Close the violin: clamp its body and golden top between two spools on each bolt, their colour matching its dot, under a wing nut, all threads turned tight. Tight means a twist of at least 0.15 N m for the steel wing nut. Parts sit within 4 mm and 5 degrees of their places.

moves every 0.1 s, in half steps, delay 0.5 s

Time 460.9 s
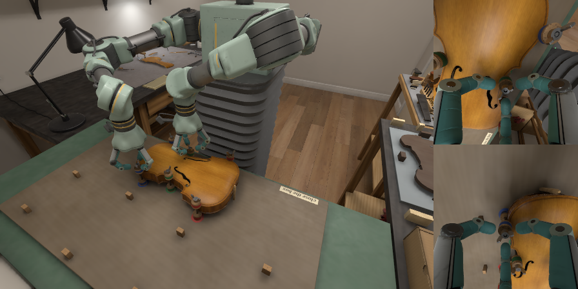C538 R436620375500600500582500557038t500473633i523513633m476513633e405554438 L476620396500600500451500587037t500527632i524487632m477487632e528525364

R503498501500340500500 L502498503500340500500
R503498501500340500500 L503498501500340500500
R503496501500340500500 L503498501500340500500
R501496502500340500500 L503498501500338500500
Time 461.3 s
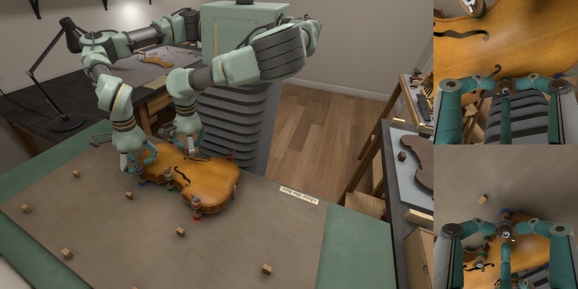C538 R436620375500600500509500600038t500473633i523513633m476513633e405548437 L476620396500600500402500519037t500527632i524487632m477487632e530531362

R502496503500340500500 L501496502500338500500
R502496503498340501500 L502496503500340500500
R502496503500340500500 L503498501500340500500
R503498501500338500500 L503498501500340500500
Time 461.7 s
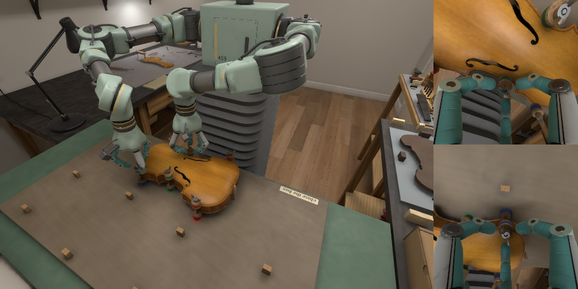C538 R436620375500600500430500572038t500473633i523513633m476513633e405543436 L476620396500600500422500438037t500527632i524487632m477487632e532537361

R503498501500338500500 L503498501500340500500
R503498501500358500500t500505500i495498500m505498500 L503498501500358500500t500495500i496502500m504502500
R501498502498408501500 L504500502
R501500502498458501500i495497500m505497500 L502500503500456500500i496502500m504502500
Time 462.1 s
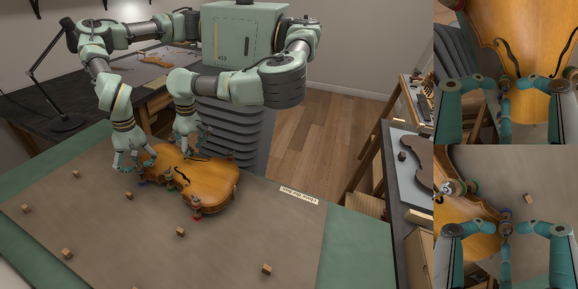C538 R436620375500600500400500493038t500473633i523513633m476513633e406539435 L476620396500600500497500400037t500527632i524487632m477487632e534545360

R502500503500492500500t500503500i495497500m505497500 L501500502500492500500t500497500i496502500m504503500
R501500502500506500500t500503500i496497500m505497500 L501500502500506500500t500497500i496502500m504503500
Rt500503500i495497500m505497500 Lt500502500i496502500m504502500
Rt500504500i495497500m505497500 Li496502500m504502500
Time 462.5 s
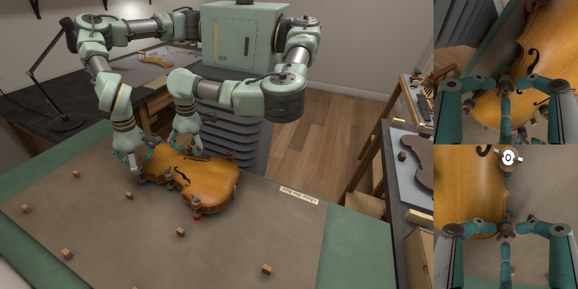C538 R436620375500600500437500422034t500475633i522513633m478513633e407535434 L476620396500600500571500430034t500525632i522487632m479488633e536553360

Rt500504500i500500499m505497500 Li496502500m504502500
Rt500504499i501501499m505497499 Li496502500m504502500
Rt500504499m505497499 Li496503500m504502500
Rt500504500m500500499 Li496503500m504503500
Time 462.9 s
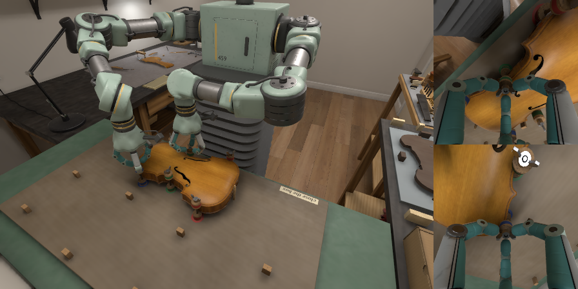C538 R436621375500600500444500417023t500480633i517509633m484509633e407535434 L476621396500600500577500437024t500521633i518490632m483491633e536555360

Rt500502499i495498498m504498497 Li496503500m504503500
R503496501500530500500t500506495i487493492m511493491 L503498501500530500500t500498500i499500500m501500500
R503496501500578500500t500511491i481490486m518489485 L503498501500578500500t500494498i494503496m506503496
R503496501500620500500t500508494i486494491m514491489 L503498501500622500500t500488494i487507489m513507489
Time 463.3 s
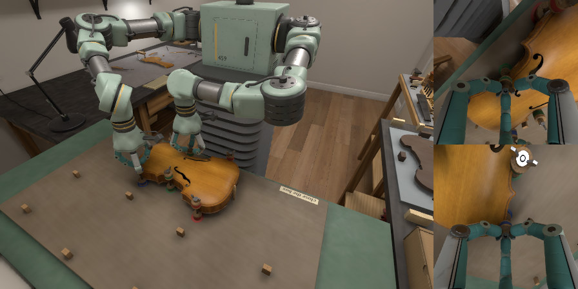C538 R436621375500600500443500418016t500484633i516508633m489507633e407535434 L476621396500600500577500436020t500524633i513492632m488493633e536555360

R504494502500646500500t500508496m515491489e497526502 L503498501498646501500t500484490i481511482m519511482
R504494502500656500500i487498493 L503496501498656501500
R503494501500660500500t500509495i486498492m516491488 L503494501498660501500t500486491i482511484m518509484
R503496501500662500500t500510493i484496489m518489485 L503494501500662500500
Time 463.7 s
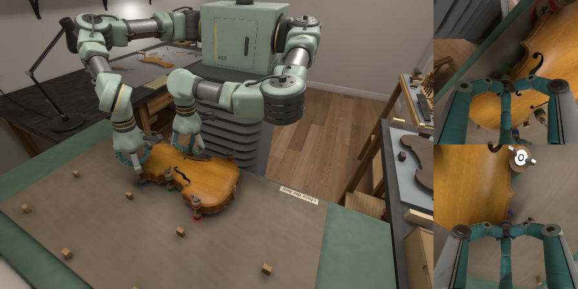C538 R436621375500600500438500422010t500487631i513505631m490506632e407535434 L476621396500600500572500431017t500523633i511493633m489494633e536554360

R501496502500662500500t500511492i482495487m519488482 L502494499500662500500
R501496502500662500500t500511491i481495486m520487481 L502494499500662500500m519509484
R501496502500662500500 L502494499498662501500
R501496502500662500500i481496486 L502494499498662501500
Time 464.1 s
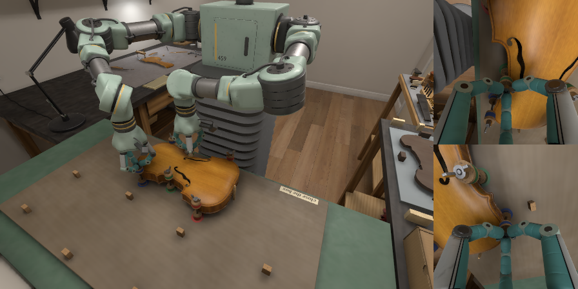C538 R436621375500600500401500486009t500488631i513504631m490506633e406538435 L476621396500600500504500400013t500520632i510494632m490495632e535548360

R501496502500662500500 L502494499499662503500
R501494502498662501500 L500494500499662503500
R501494502498662501500 L500494500499662503500
R501494502498662501500e500540507 L500494500499662503500
